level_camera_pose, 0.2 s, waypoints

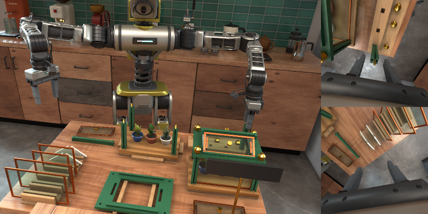R -415 453 920, 0 100 0, -53 0 -85, 66. L 405 572 996, 1 100 0, 13 0 99, 48. Base. Camera 735, 2 46 89, 100 -5 0
R396613480500600500447500415066 L601643499501600500513500599048 B500500500

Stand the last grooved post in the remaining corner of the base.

R396613480500600500446500416066 L601652499500600500513500599048
